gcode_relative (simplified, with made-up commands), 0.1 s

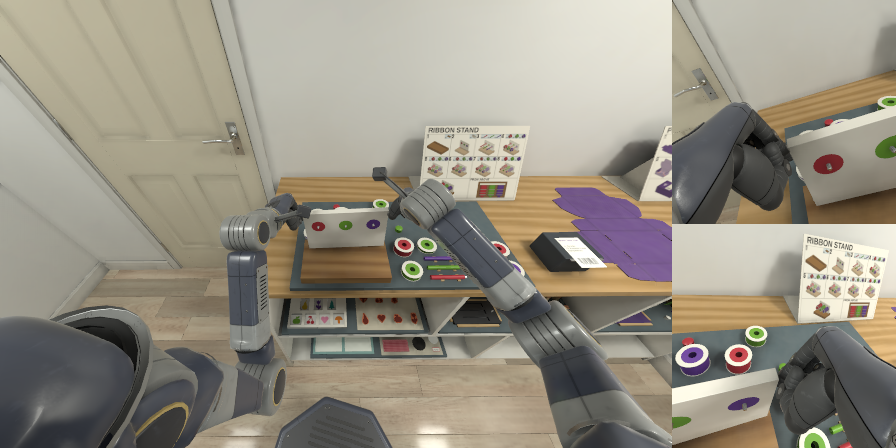R 596 -15 200, 21 35 -91, 93 -35 8, 0, tips 21 44 80, 17 48 125, 6 43 75, -10 40 66, -22 38 60. L 529 230 188, 43 -23 -88, -86 -39 -32, 0, tips 21 -44 80, 17 -50 125, 6 -44 74, -10 -40 66, -22 -39 60. Base. Head 14 45. Camera 113 20 628, 68 17 -71, 25 -97 0

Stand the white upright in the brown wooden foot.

T1 G91 G1 X0.3 Y0.0 Z-2.0
T2 G91 G1 X0.6 Y0.1 Z-3.2
